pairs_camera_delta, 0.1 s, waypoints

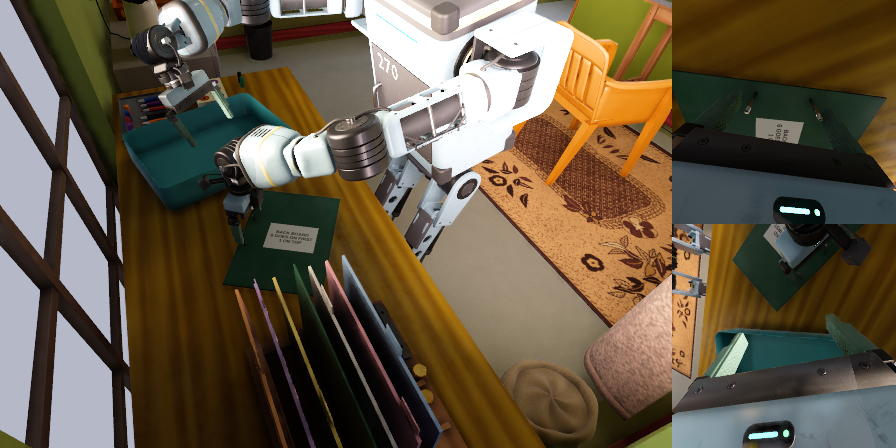R -305 -236 1002, 39 70 59, -61 68 -41, 110. L -224 -5 1050, -3 67 74, 23 -72 66, 110. Base. Camera 813, 2 -68 -73

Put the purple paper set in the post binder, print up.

R: position x=+0 y=+0 z=-1 rotation rx=+0.0 ry=-0.6 rz=-0.4 | L: position x=+0 y=-4 z=-4 rotation rx=-0.4 ry=+0.0 rz=+0.2 | base forward=+0 left=+0 turn_left=+0.0
